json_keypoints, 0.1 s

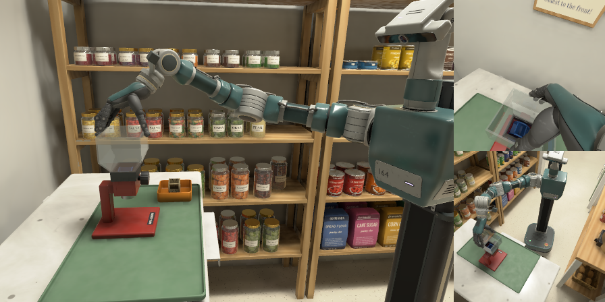R 728 -292 271, 11 36 -93, 97 -26 1, 96, tips 18 -15 122, 23 104 125, 5 101 125, -12 101 122, -27 103 103. Base. Camera 775 532 470, -36 -88 -30, -93 37 2
{"arm": {"points": [714.5, -335.2, 382.2, 671.5, -276.8, 270.4, 783.7, -306.5, 272.0], "thumb": [18.0, -15.0, 122.2], "index": [22.6, 103.6, 124.9], "middle": [5.0, 100.8, 125.4], "ring": [-11.9, 100.9, 121.9], "little": [-26.6, 103.3, 102.8]}, "base": [0.0, 0.0, 0.000]}

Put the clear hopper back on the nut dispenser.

{"arm": {"points": [717.2, -333.4, 374.0, 677.1, -276.6, 262.5, 779.9, -305.1, 262.1], "thumb": [16.4, 22.9, 127.1], "index": [20.9, 87.4, 127.9], "middle": [4.6, 91.8, 125.6], "ring": [-12.7, 97.1, 122.8], "little": [-27.7, 100.7, 104.5]}}
